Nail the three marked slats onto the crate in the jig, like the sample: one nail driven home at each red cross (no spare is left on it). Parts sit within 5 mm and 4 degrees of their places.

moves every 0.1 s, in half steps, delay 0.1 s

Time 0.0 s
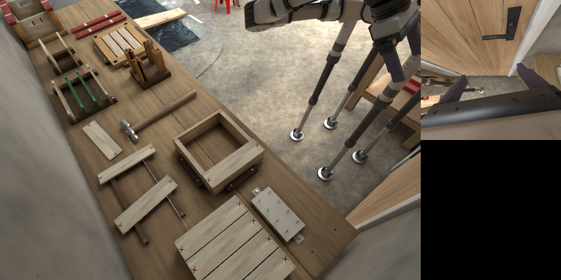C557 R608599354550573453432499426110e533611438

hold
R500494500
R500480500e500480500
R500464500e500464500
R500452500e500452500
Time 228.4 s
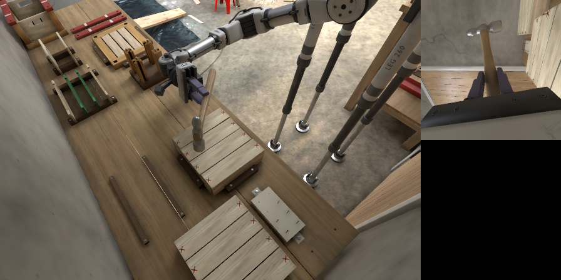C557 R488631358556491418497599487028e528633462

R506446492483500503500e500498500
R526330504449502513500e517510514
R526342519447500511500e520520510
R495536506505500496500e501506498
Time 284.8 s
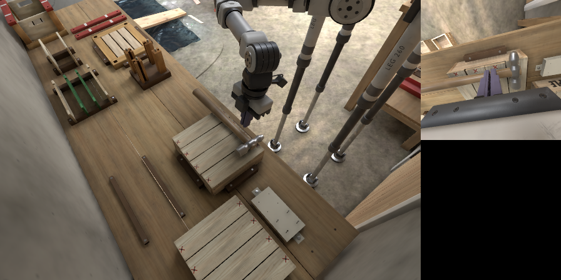C557 R517648354488599494559502419003e508597447

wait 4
R502504494
R503506490500500497500
R505508486
R505506489
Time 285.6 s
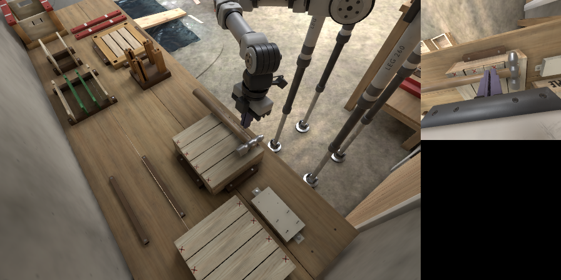C557 R517648353489599494559502419003e507597446

R503506492
R501506496
hold
R500504500
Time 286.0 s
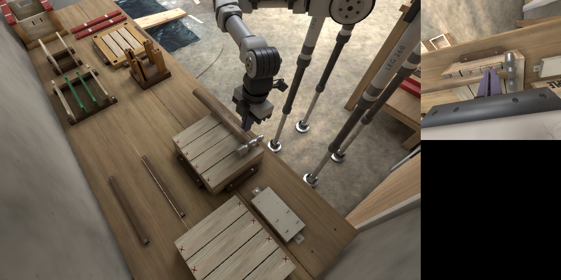C557 R518650351489599494559501419003e507598444

hold
hold
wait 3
R498498499
hold
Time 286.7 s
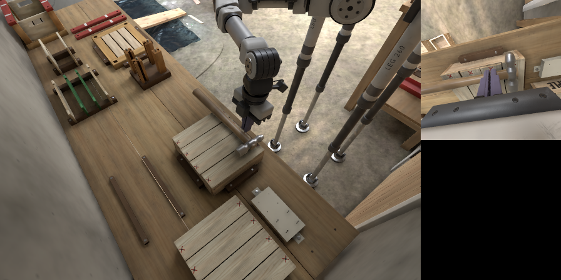C557 R518650351489599494559501419003e507598444

hold
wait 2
R500502500
hold
R500500500500500500511
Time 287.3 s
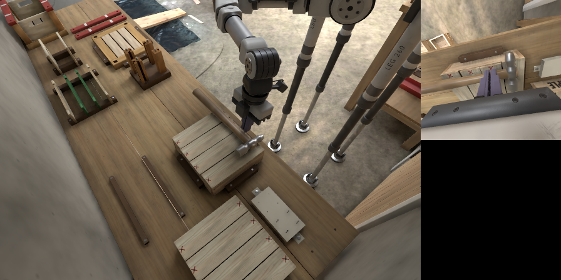C557 R517650351489599494559501419003e507598444

hold
R500500500
hold
hold
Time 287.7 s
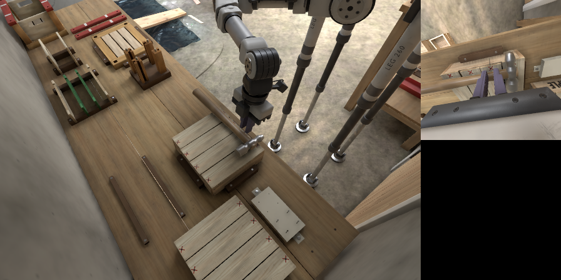C557 R517650351489599494559501419014e507598444

hold
R500486500
R498474499501500498487
R493476493505500494500
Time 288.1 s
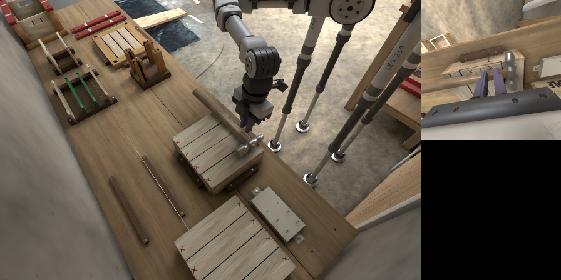C557 R517648351489599494559501419014e507597444

R485490487508500486500
R481496486509500484500
R484498488508500486500
R490498493
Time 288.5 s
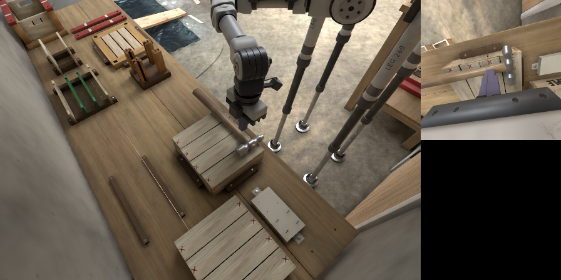C557 R514646349498600499559500419000e505596440

hold
hold
hold
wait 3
R520502517500500500513
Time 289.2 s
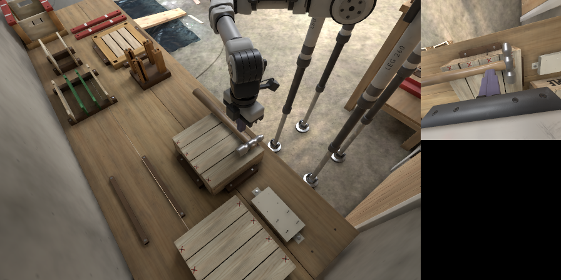C557 R514646348500600500559500419000e505595439

R538504532499500502500
R541518535
R530534527499500502500e511526525
R515548513
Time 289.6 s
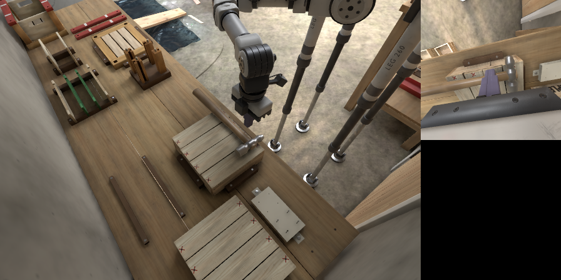C557 R520648354499600499559500420005e506596443

R505552504
R498552499
R497548498
R497532498
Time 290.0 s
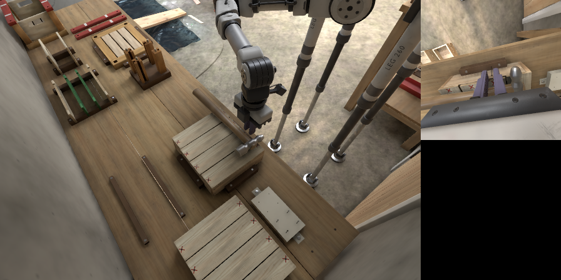C557 R521659355499600499559500419013e508602445

R497512498
R495500496
R495498496
hold
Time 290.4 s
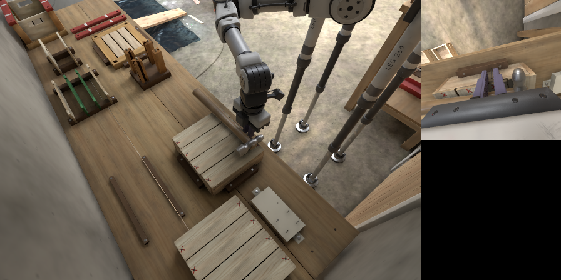C557 R520662354499600499559500419013e508604445

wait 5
R498500499499500502487
hold
hold
R498500499500500500500
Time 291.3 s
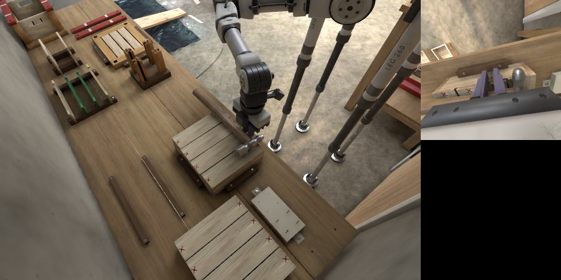C557 R520662354499600499559500419013e508604445

hold
hold
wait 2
R500496500
R500492500499500502500
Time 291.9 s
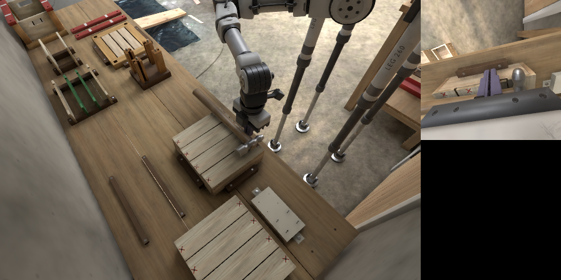C557 R520662354499600499559500419003e508604445

R500480500497500508500
R500470500494500515500
R500460497491498523500e500480507
R500456497489498526500
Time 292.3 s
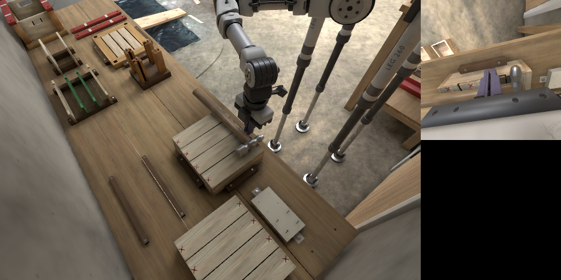C557 R520657354492600496559502420003e508601445

R496458495489500526500
R494466495491500523500
R487482491494500515500
R484496488494500508500
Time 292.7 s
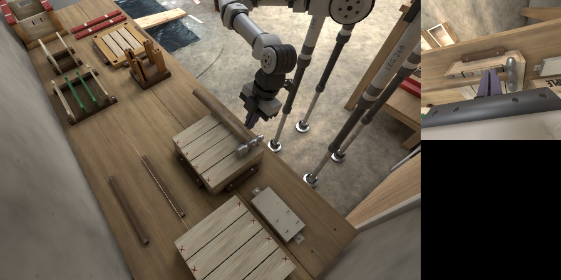C557 R520649353475596489559506420003e508597447

R487504491496500505500
R495502496
hold
hold
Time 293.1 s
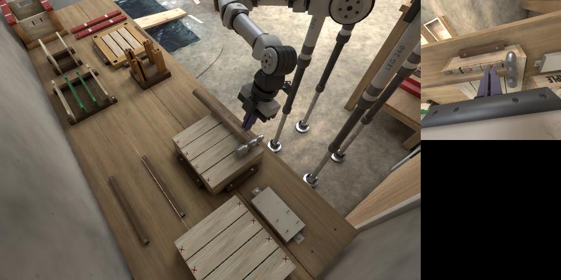C557 R517649351472595487559506420003e507596446

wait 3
R498504499497500500500
R497506498
R498506496497500500500
R500504497497500500500
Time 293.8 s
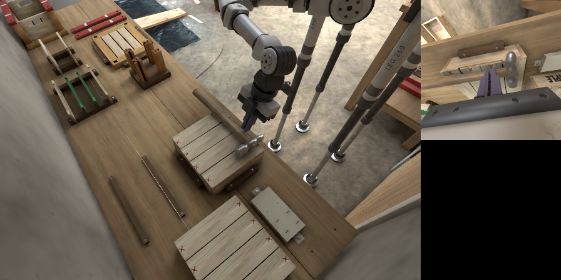C557 R517650351472595486559506419003e508597447

R500504500
hold
R500502500
hold
hold
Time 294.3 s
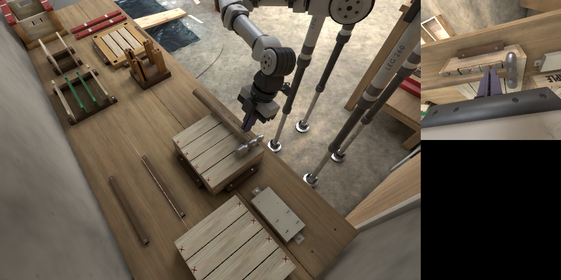C557 R517651351472595485559505419003e508597447

hold
hold
R498500499
hold
hold
R500502500
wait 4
R500502500
hold
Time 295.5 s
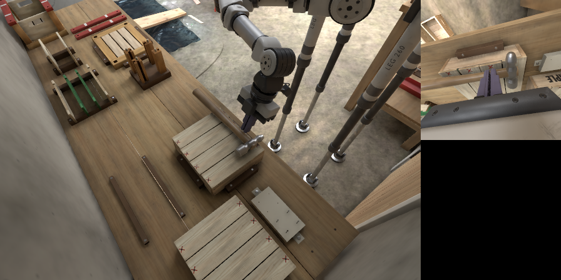C557 R517651351471595485559505419003e508597447

hold
hold
hold
R500502500500500500511
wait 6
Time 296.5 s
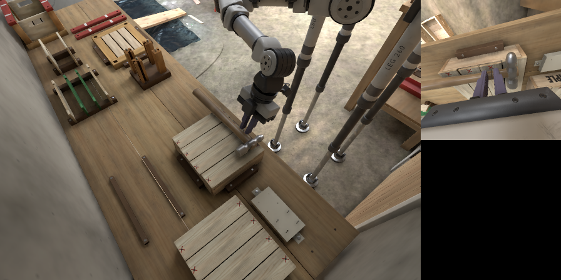C557 R517651351471595485559505419014e508598447

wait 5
R497484498501500498500
R494470495502500497500
R492474494507500487500e495494486
R490488493511500478500
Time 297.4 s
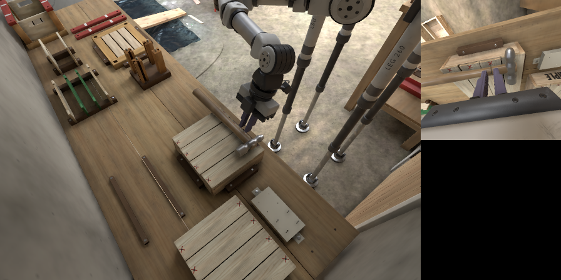C557 R516647350473595486559505419014e507596447

R491496491517500470500
R491496491518500468500
R493496493513502472500
R495496494511502478500
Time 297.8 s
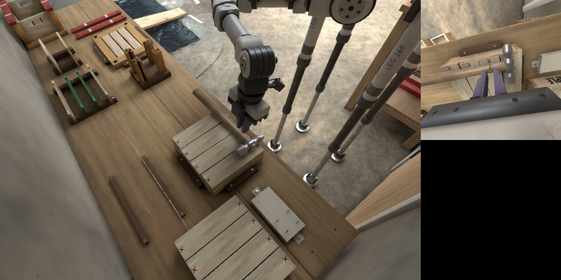C557 R514646348493600497560501420014e506596441

R498498496507500487500
hold
hold
R499500502500500500487
hold
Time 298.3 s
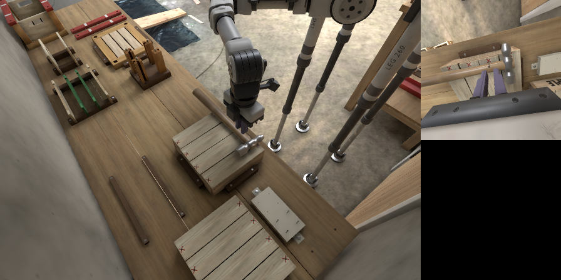C557 R514646348501600500559500420014e505596438

hold
hold
hold
hold
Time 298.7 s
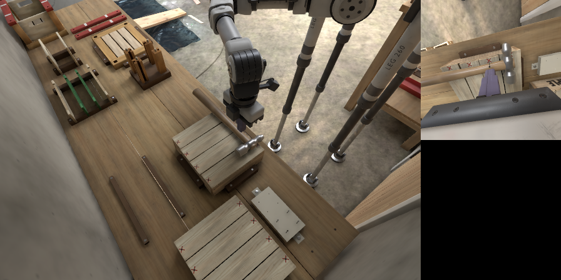C557 R514646348501600500559500420000e505596438

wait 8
R506510505
R513518509
R513520509
R506514505
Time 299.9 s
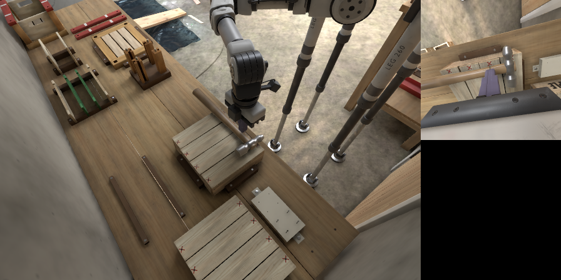C557 R515648349501600500559500420000e505597439

R503508502
R505508504
R505508504500500500500
hold
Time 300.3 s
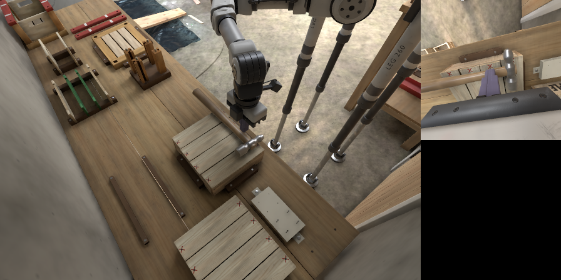C557 R516649350501600500559500420000e505597440

hold
hold
hold
R500514500
R500518500
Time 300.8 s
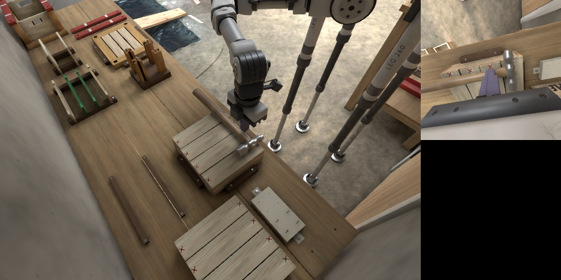C557 R517649350500600500559500420000e505597440

R500524500501500498500
R500528500502500497500
R500532500
R502534501
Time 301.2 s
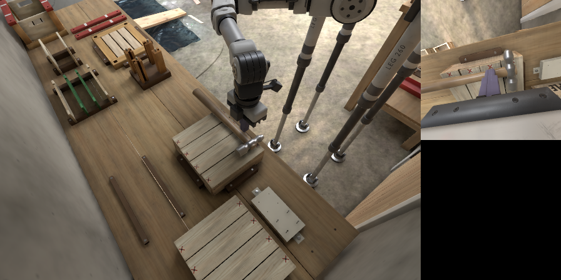C557 R516649350501600500559500419000e505597440

hold
hold
R500532500
hold
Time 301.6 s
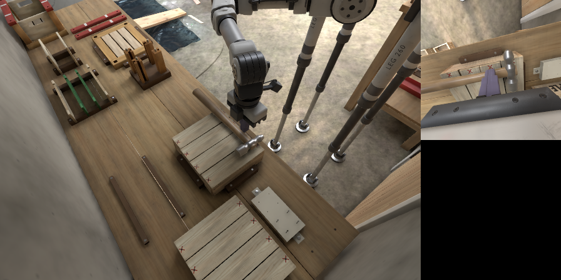C557 R516649350501600500559500419000e506598440

hold
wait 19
R502534501
hold
R502536501
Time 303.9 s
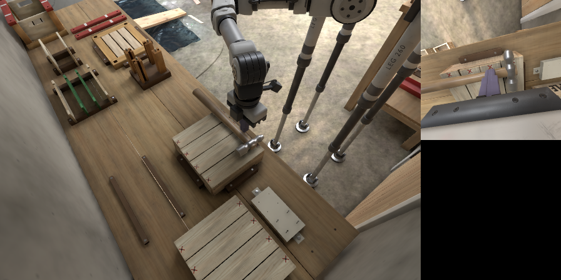C557 R516649350501600500559500419000e505598440

hold
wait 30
R502536501
hold
hold
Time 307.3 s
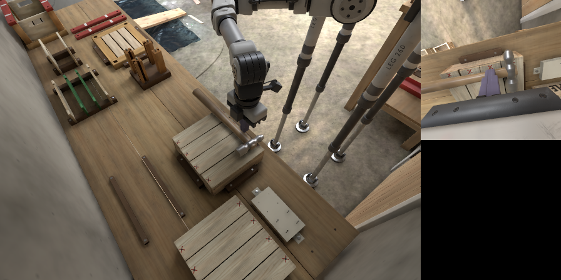C557 R516649350501600500559500419000e506598440

hold
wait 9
R500526500
R501516498501500498500
R501510498500500500500
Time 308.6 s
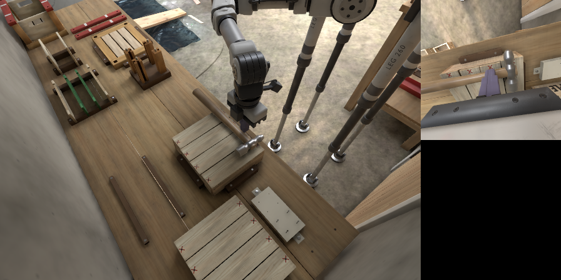C557 R517649350501600500559500419000e506598440

R501504498
R500504500
hold
hold
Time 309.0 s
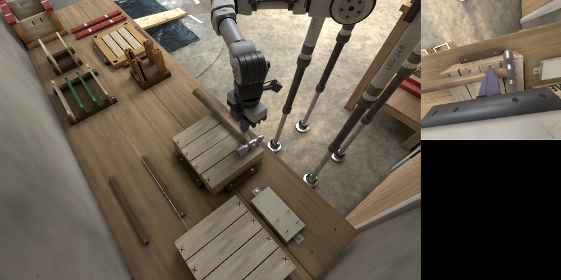C557 R516649350501600500559500419000e505597440

hold
hold
R501496498
R500490497
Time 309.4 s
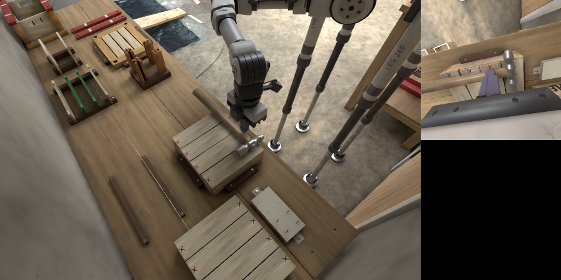C557 R517649350501600500559500419000e505597440

R492484494e498498496
R487482491e497498490
R489488492
hold
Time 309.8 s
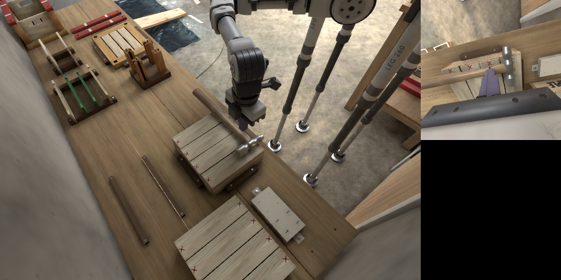C557 R515646349501600500559500419000e505596439

hold
hold
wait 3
R510496465498500503516
R520492428496500505500
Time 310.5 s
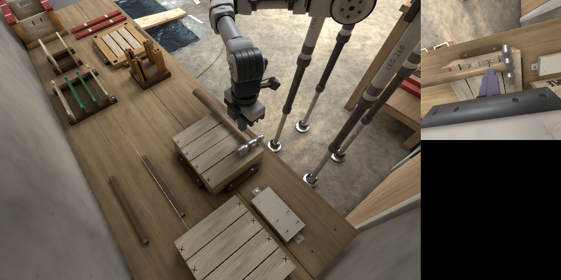C557 R515646348501600500559500419000e505596439

R528492399496500505500
R529498391496500505500
R531500389496500505500
R531500389496500505500e500496387
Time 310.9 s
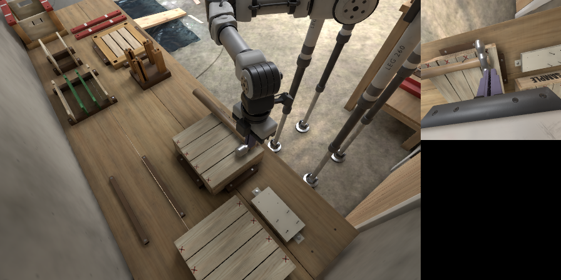C557 R520644331498600498559500419011e502594421

R531500389495500506500e508502390
R531502389495500506500
R531504389495500506500
R531512392495500504500
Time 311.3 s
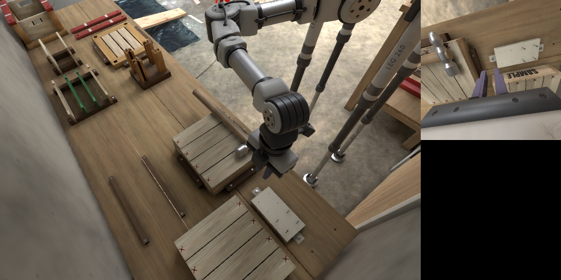C557 R526644308494600496559500419016e503593398

R527538404495500504500
R520564421496500505500
R513576448
R507570470498500503500
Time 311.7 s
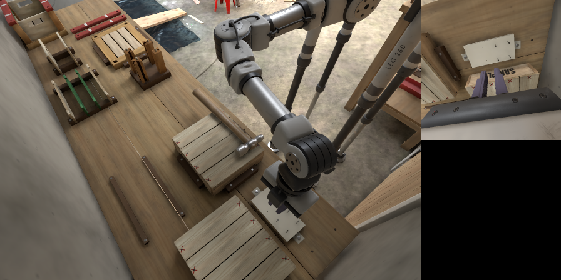C557 R532651288491599494559500419016e509595379

R501544488
hold
R498502499
hold
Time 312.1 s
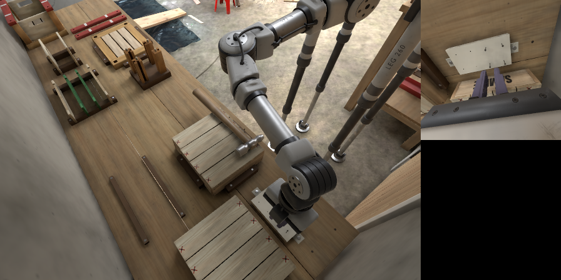C557 R533661284489599493559500419016e511599375

hold
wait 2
R502508501
R503518500
R501522498
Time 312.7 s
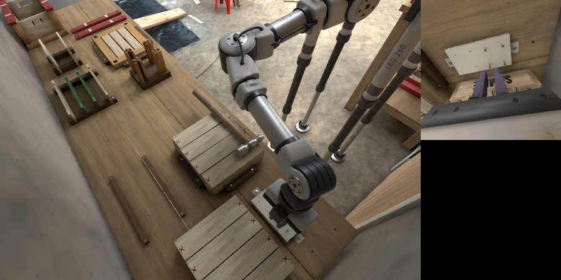C557 R533662284489599493559500419016e511599375

R501516498
R500508500498500499500
hold
hold
